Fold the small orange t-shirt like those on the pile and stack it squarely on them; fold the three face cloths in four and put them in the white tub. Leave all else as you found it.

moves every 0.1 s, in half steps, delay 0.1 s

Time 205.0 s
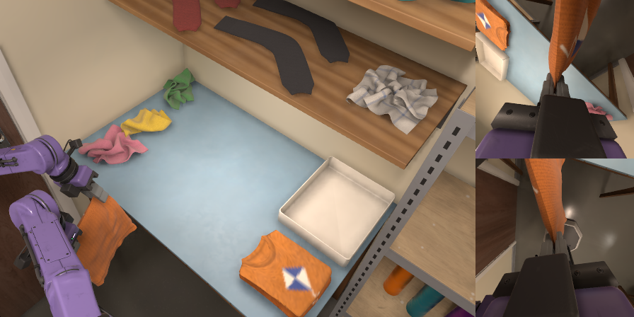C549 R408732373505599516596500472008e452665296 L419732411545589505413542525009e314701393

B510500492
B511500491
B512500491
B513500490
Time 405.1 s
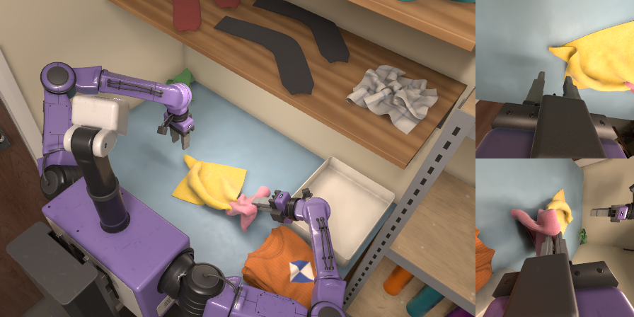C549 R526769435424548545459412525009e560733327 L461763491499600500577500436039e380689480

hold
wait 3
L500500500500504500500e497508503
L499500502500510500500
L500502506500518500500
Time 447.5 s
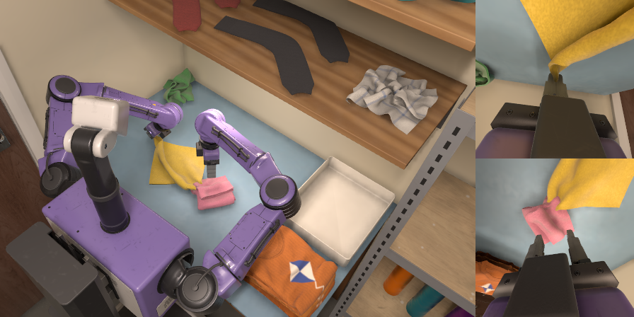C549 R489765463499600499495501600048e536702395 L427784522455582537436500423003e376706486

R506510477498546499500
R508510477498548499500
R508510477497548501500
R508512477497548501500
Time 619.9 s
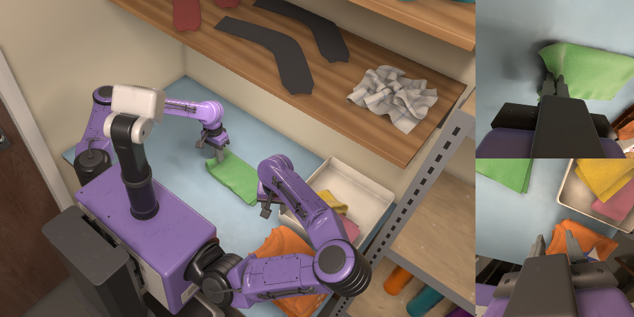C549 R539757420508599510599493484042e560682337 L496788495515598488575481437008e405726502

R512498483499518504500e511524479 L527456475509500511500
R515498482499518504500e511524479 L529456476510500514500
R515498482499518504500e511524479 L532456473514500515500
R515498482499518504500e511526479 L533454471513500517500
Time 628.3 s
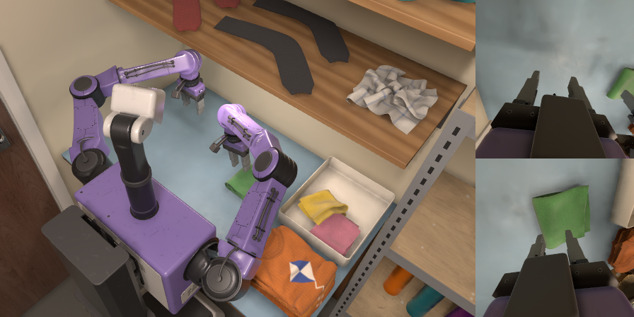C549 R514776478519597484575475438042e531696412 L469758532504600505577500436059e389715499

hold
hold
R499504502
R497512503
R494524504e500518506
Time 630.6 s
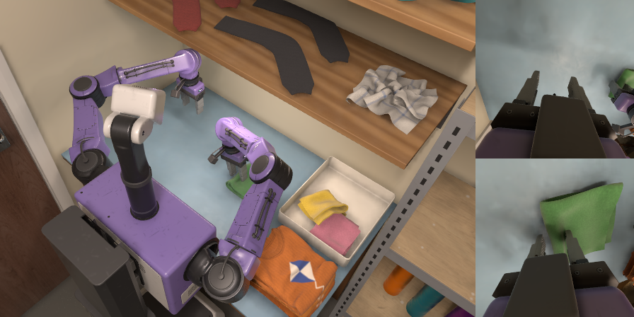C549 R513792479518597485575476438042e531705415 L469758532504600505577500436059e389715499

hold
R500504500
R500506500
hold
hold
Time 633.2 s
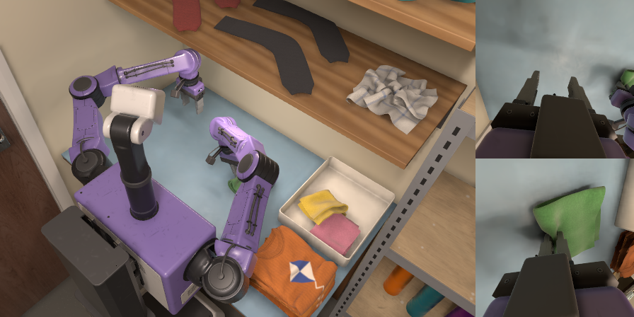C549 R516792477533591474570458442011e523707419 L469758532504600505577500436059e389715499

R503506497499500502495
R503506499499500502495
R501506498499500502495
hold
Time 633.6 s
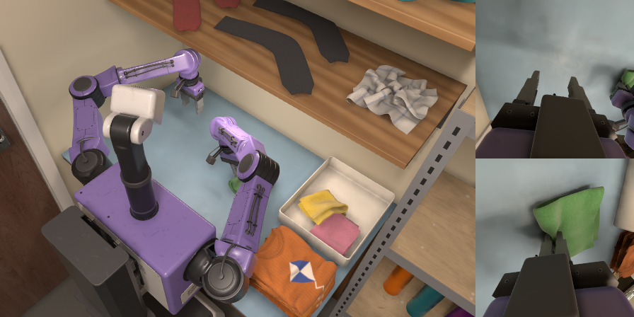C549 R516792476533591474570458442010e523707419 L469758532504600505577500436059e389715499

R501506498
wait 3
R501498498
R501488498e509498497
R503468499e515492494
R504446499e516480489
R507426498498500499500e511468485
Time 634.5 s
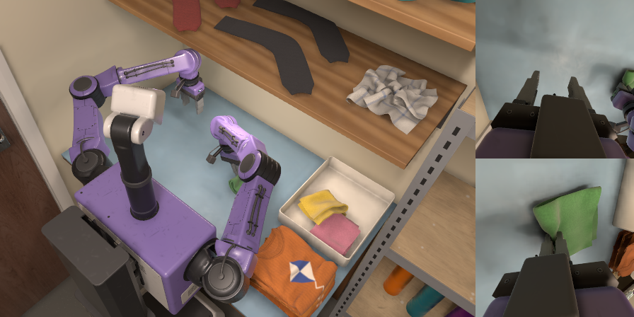C549 R516789476532591474570458442009e525706418 L469758532504600505577500436059e389715499

R509412497e508458484
R512408496e504456482
R518406497e504454480
R526408498501500498500e507456479
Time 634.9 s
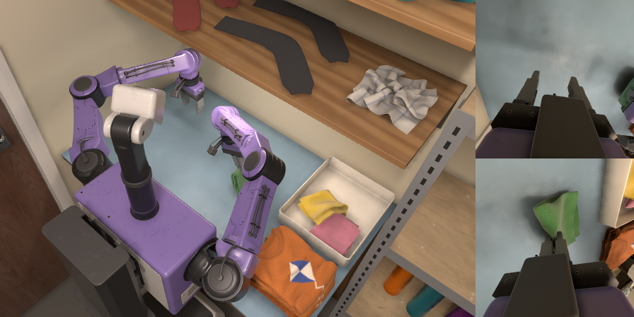C549 R518776476532591473570458442009e526699415 L469758532504600505577500436059e389715499

R538408500501500496500e511458474
R552410501503500497500
R563412502503500497500
R573422501503500497500
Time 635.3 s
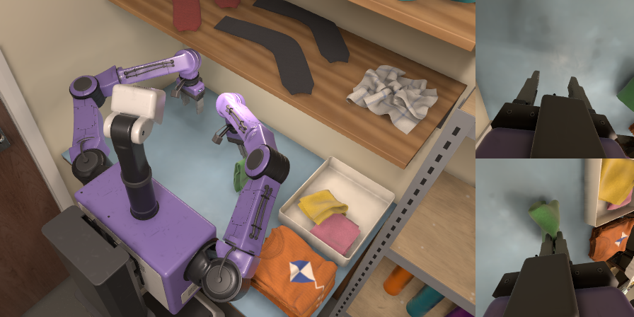C549 R524762476533591475570458442009e528692411 L469758532504600505577500436059e389715499

R576434500504500495500
R578452499
R579466497504500495500
R584476494
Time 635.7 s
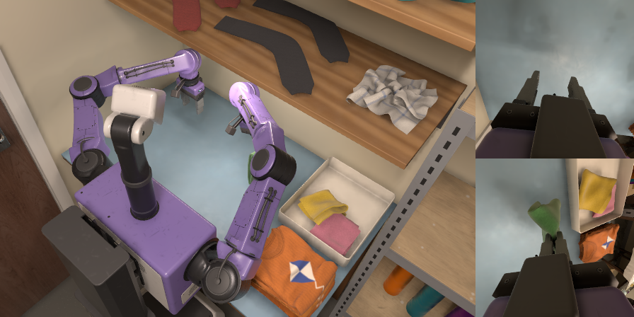C549 R536752476535591476569458441009e532689407 L469758532504600505577500436059e389715499

R587482491503500497500
R592486489503500497500
R596488486505500497500
R598490484
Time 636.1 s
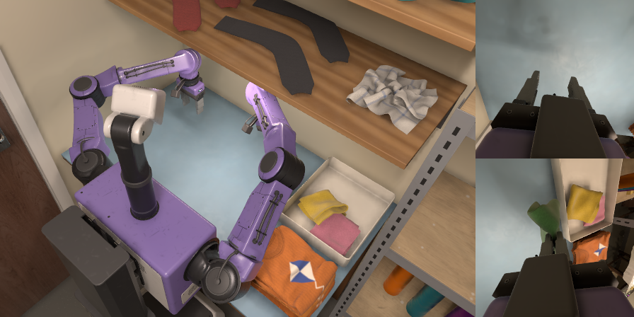C549 R549749475536591478568458440009e537689404 L469758532504600505577500436059e389715499

R601490483e543508472
R603492482503500497500e544512475
R604492478e545514473
R603494475503500497500
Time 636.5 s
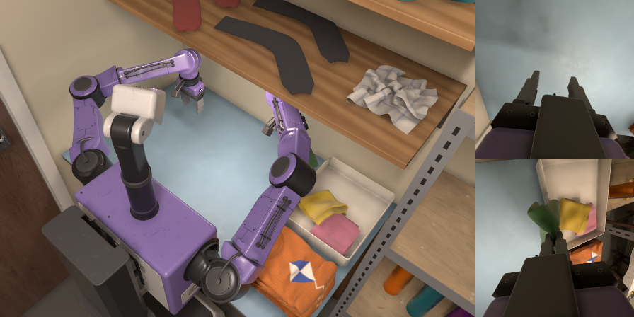C549 R565747473537591480568459440009e544690400 L469758532504600505577500436059e389715499

R602494473505500497500
R598496472
R597498469505500497500
R593500468e535514472
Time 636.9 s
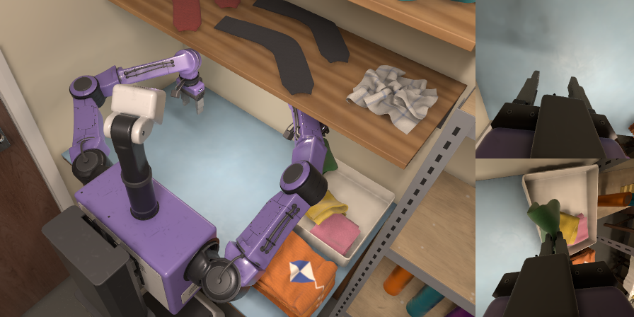C549 R581747469538591482568459439009e550691395 L469758532504600505577500436059e389715499

R594500466503502497500e535516472
R592502465e533520471
R590504463503500499500
R589506460503500499500
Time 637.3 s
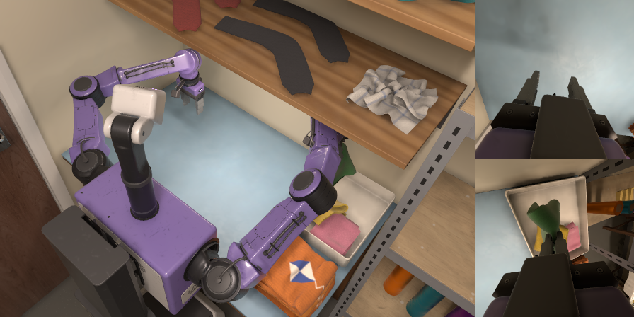C549 R596747464538591483567460438009e555694391 L469758532504600505577500436059e389715499

R590506458
R589508456503500499500
R587510455503500497500
R582512458
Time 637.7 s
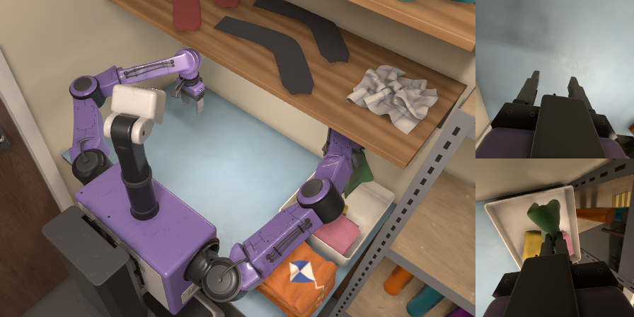C549 R610748458538591484567461438009e560697387 L469758532504600505577500436059e389715499

R572510461503500499500
R557508468503500499500e519518481
R539506477
hold
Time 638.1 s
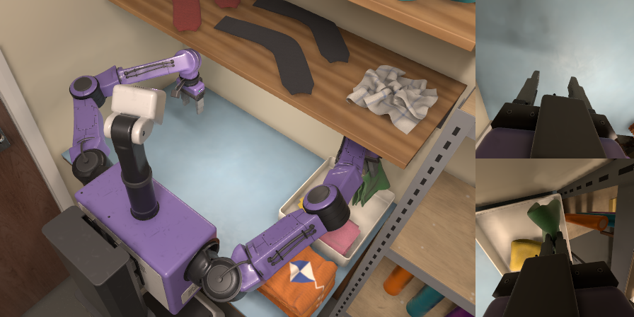C549 R621750452539591485567461437009e563699384 L469758532504600505577500436059e389715499

hold
R503498497
hold
hold
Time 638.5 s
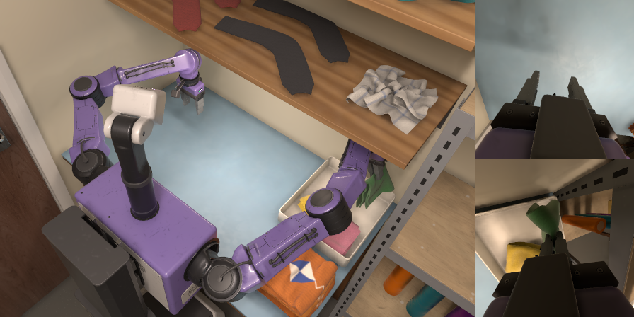C549 R623750451539591486567461437009e563699384 L469758532504600505577500436059e389715499

hold
R500500500
hold
hold
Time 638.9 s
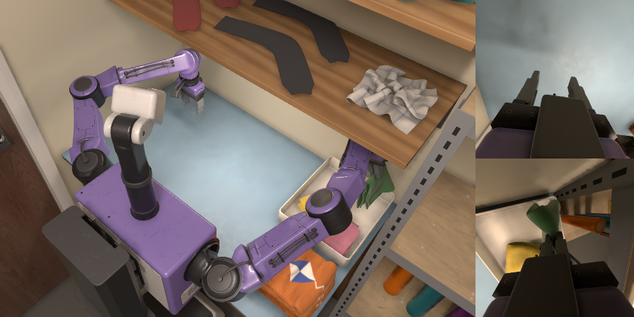C549 R623750451539591486567461437009e563699384 L469758532504600505577500436059e389715499

hold
hold
R503502497
R506504494
R515508488500502500500
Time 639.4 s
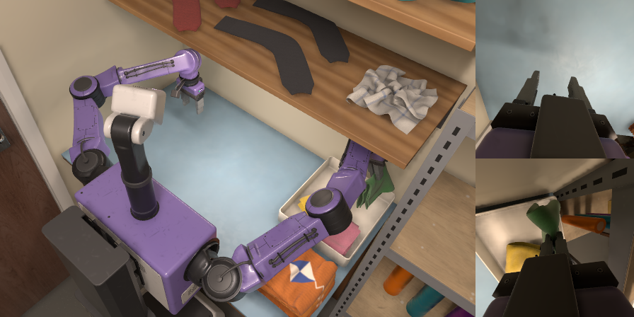C549 R623750450539591486567461437009e563700383 L469758532504600505577500436059e389715499

R520514484
R526520479
R528526478
R527530477498502499500
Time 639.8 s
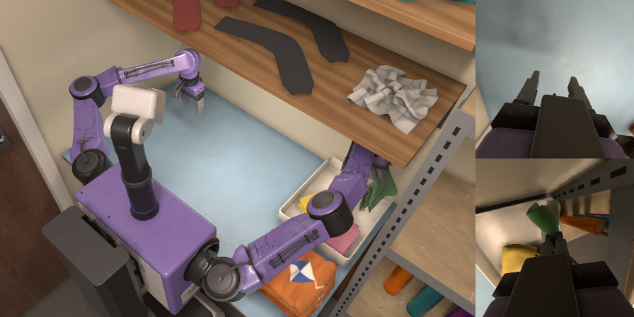C549 R626753448539591485567461437009e564701382 L469758532504600505577500436059e389715499

R523534480
R517536487
R511538493498502499500
R503542497
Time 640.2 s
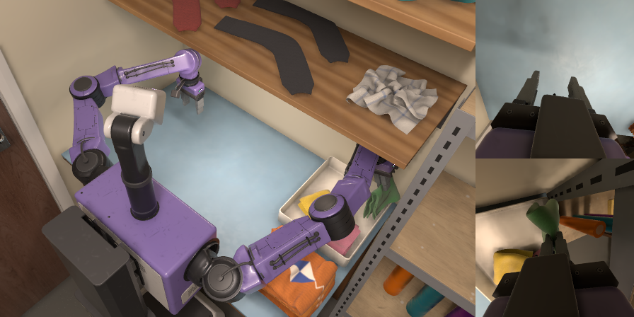C549 R630758445539591484566460437009e566703382 L469758532504600505577500436059e389715499

R500544500496500499500
R497540503496500499500
R493534508
R482528515
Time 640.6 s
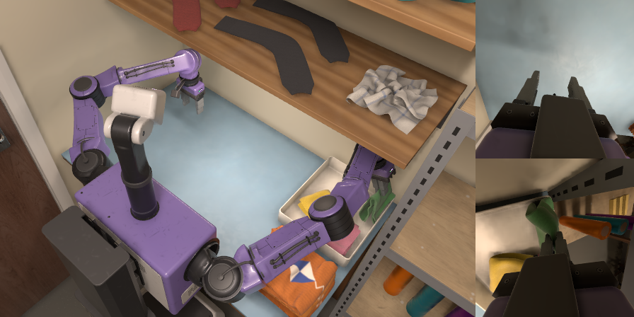C549 R629765446540590482566459438009e566706383 L469758532504600505577500436059e389715499

R473522523e497510516
R468518527e496510518
R465518530
R465520528497500501500
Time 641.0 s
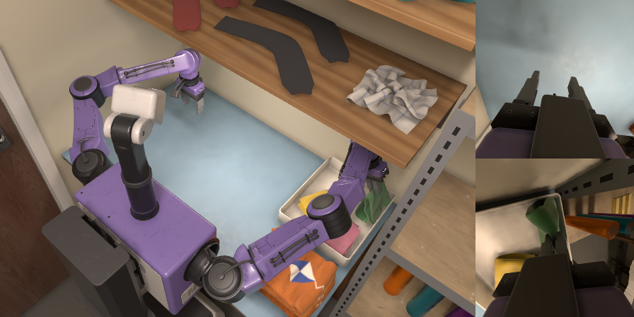C549 R625768449540590482566459438009e565707386 L469758532504600505577500436059e389715499

R468522527
R470522526
R470524526499500502500
R471524524
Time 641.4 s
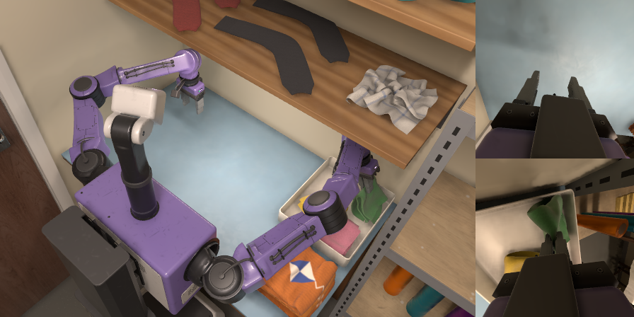C549 R620772454539590481567458438009e563708389 L469758532504600505577500436059e389715499

R471526524501500503500
R473528525503500503500
R475532523503500505500
R478534520503500505500
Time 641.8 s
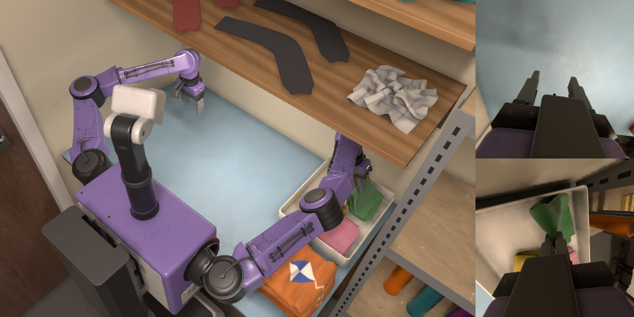C549 R616776457537591482567460438009e562710392 L469758532504600505577500436059e389715499

R482536517503500505500
R485538514504500506500
R488540511504500506500
R491540508504500508500
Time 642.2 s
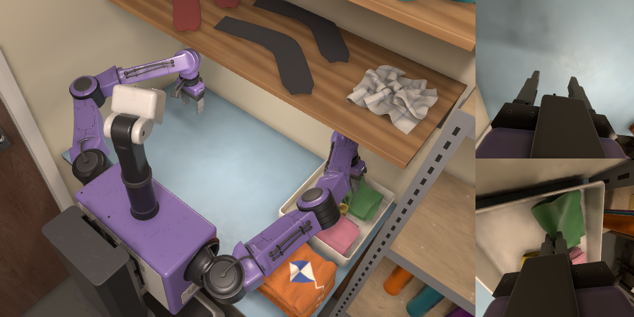C549 R613782460535592483569463438009e561713394 L469758532504600505577500436059e389715499

R494536504
R497528503503500505500
R497522501503500503500
hold
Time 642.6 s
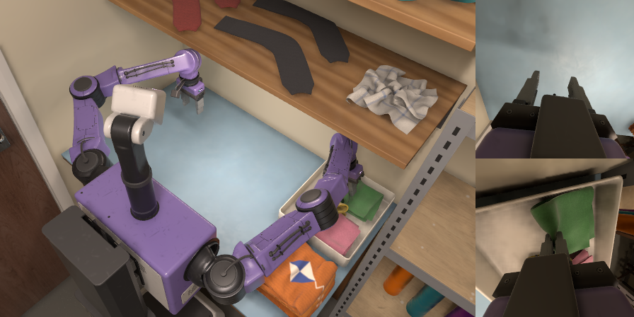C549 R612787461532593484570465437009e561716395 L469758532504600505577500436059e389715499

hold
hold
hold
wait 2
R499500502499500502510
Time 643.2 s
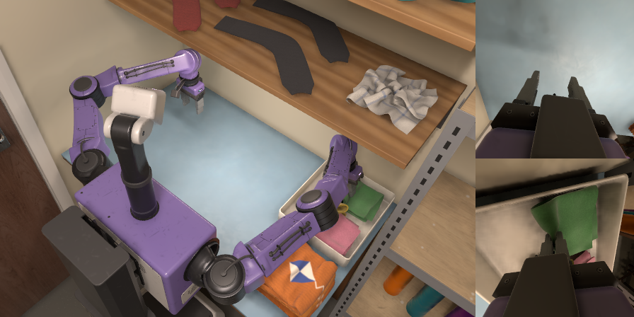C549 R612788461532594485570466437009e561716395 L469758532504600505577500436059e389715499

R497500503499500502503e499508502
R494500504500500500506e502508501
R492500506
R491500508500500500517
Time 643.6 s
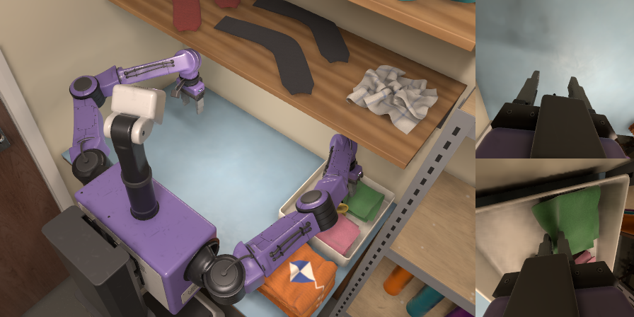C549 R612788461532594485570466437024e561717395 L469758532504600505577500436059e389715499

R489498507
R489498509
R489494509
R488492511
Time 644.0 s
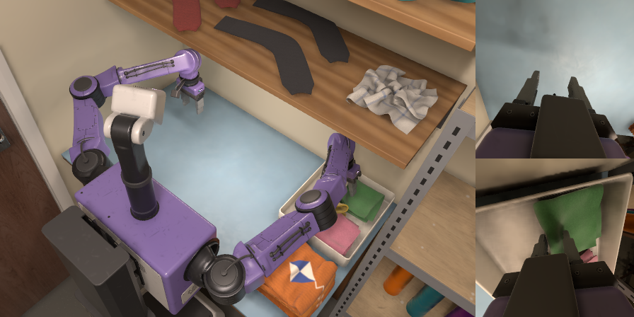C549 R610788462531594484570466437032e560717396 L469758532504600505577500436059e389715499

R488488511
R485486512500500500504
R485482512
R485476512502500501505
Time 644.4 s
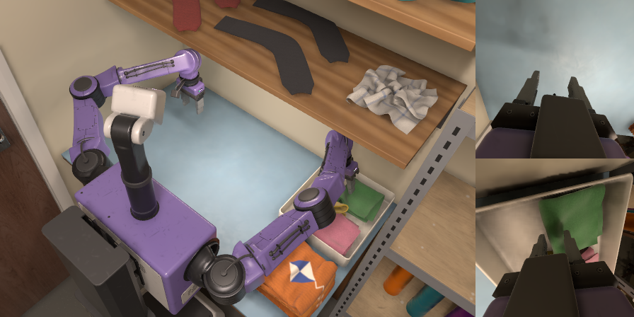C549 R608786464531594484570466437036e559716397 L469758532504600505577500436059e389715499

R486466510504498506500
R484456509508498509504
R483442507508498513500
R484434503510498514506
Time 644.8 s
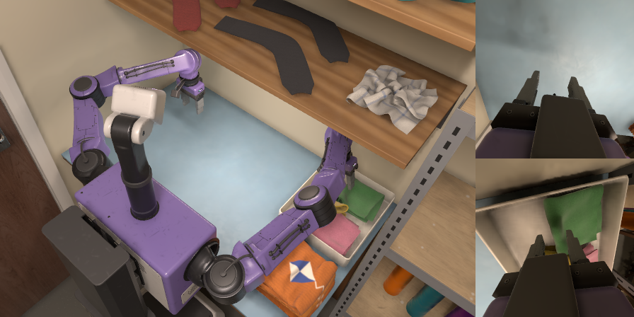C549 R605780466528595488572471437045e559713396 L469758532504600505577500436059e389715499

R484428497509498516500
R485428489507498517506
R482426479505498516500e516468463
R477424469504500518507
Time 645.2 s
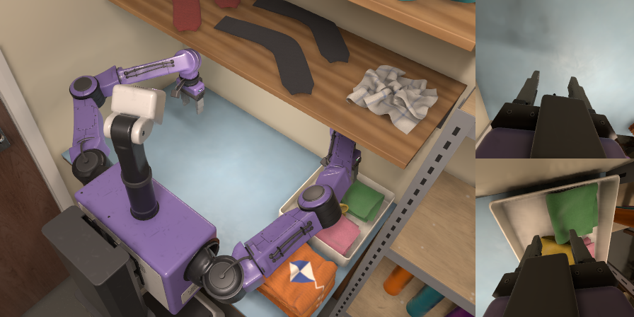C549 R603768465520598492575480437057e561707391 L469758532504600505577500436059e389715499

R472424457504500518500
R469420447504500518505
R468424443503500518500
R468430443503500516500
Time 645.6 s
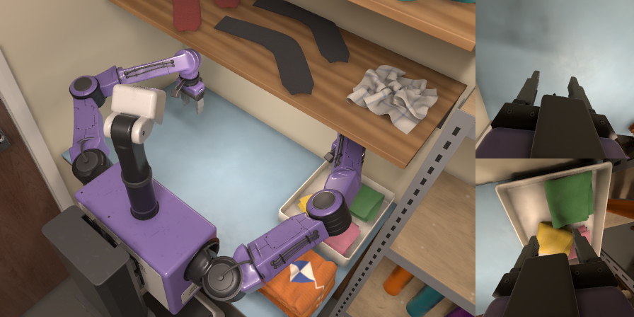C549 R599756458511599495576488436069e565700381 L469758532504600505577500436059e389715499

R475446454
R482460465501500509500
R488478479
R495488490499500504500
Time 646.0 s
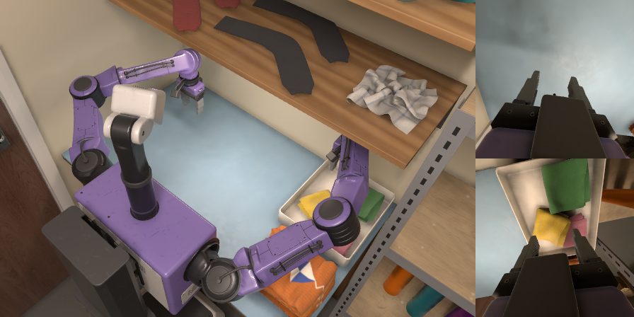C549 R595749451506600496577493436069e566696374 L469758532504600505577500436059e389715499

R497496495
hold
hold
R490500499500500500503 L501498498500500500503
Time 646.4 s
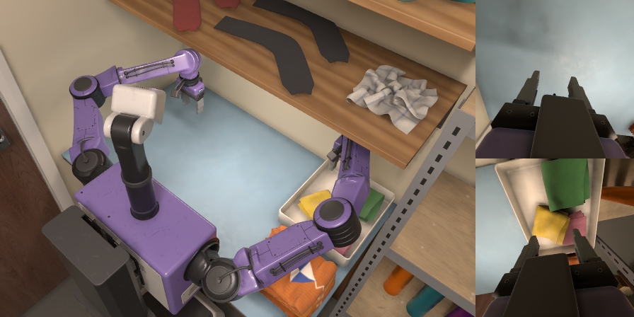C549 R595748451505600495577493436069e566695374 L469758532504600505577500436059e389715499

R477500499502500501505 L499498496500500500507
R453500495504500499500e506494470 L501496490503500499500
R429500491507500498504e508490458 L501494484503500499506
R406498485509500499500 L501492477503500497500
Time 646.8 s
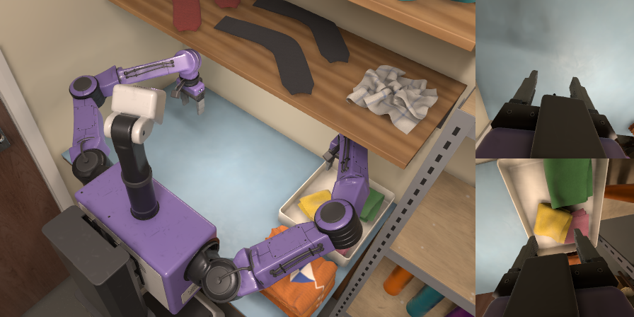C549 R589749450505600497577494436078e566694370 L469758531504600506577500436072e389715498

R390496482511500499504 L501490471503500497507
R381496477511500499500 L503488467
R379496472511500499503e499480447 L505488466503500499506
R378498468511498499500e498484449 L506488462503500499500
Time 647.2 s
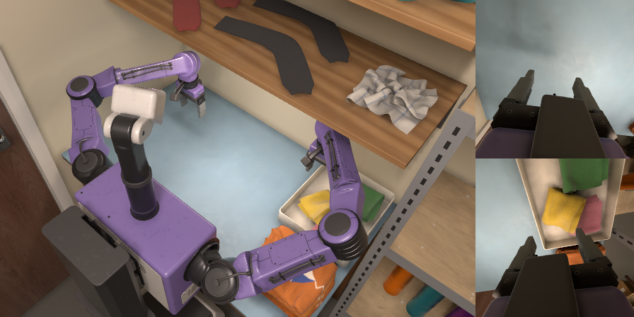C549 R572748447507600503577497436085e567691361 L469756527506600507577500436085e387715498

R379496464510498501503e497484453 L507488460503502499503
R381496460e492480461 L508486458503500497500
R382494456501500503503e489478471 L508484456503500497503
R383492452e485474476 L509486454
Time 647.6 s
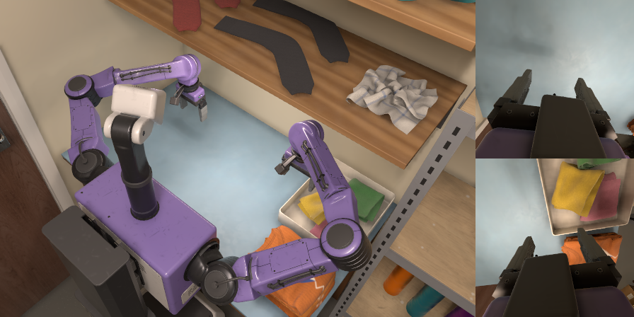C549 R553747441507599508577500436091e566688355 L471754520507599509577501436091e386714497

R386488449497500503500e484474480 L510486453501500496500
R395488448496500505500 L511486453
R407488450496500505503 L511486455503500497503
R429490459 L508490463
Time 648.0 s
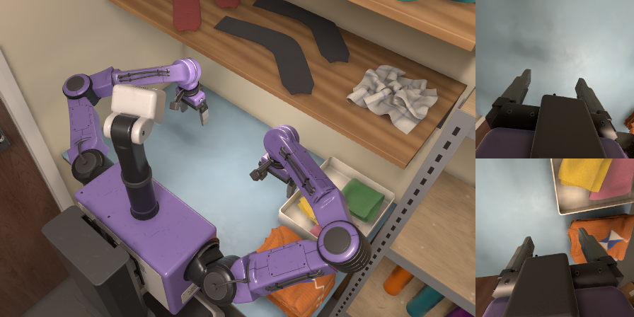C549 R537746433505600507577500436094e563684351 L472752513509599510577500436094e386712497

R451492471 L506492475
R472496484 L504496487
R486498491497500501500
hold
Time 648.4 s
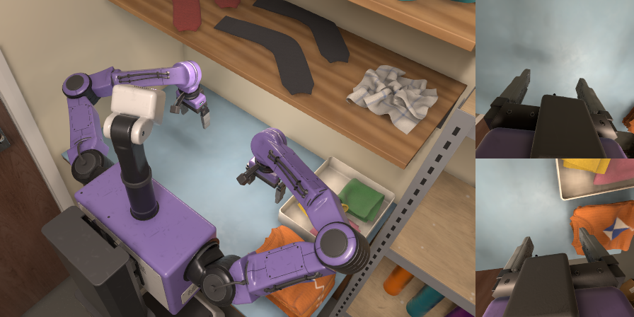C549 R530745430505600506577500436094e562682350 L473751510509599511577500436094e386711497

hold
hold
hold
hold
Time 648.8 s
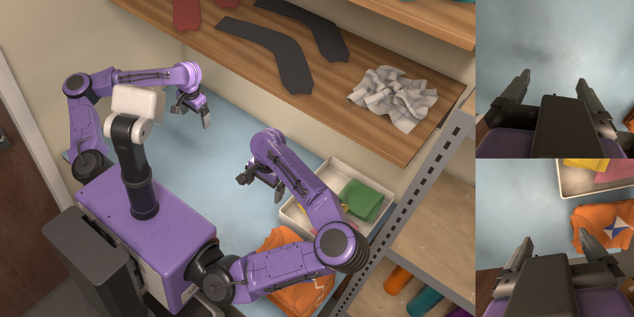C549 R530745429504600505577500436094e561681350 L473751510509599511577500436094e386711497

hold
hold
hold
hold
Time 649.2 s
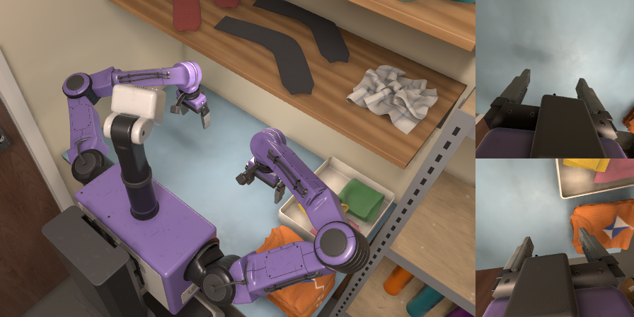C549 R530745429504600505577500436094e561681350 L473751510509599511577500436094e386711497

done
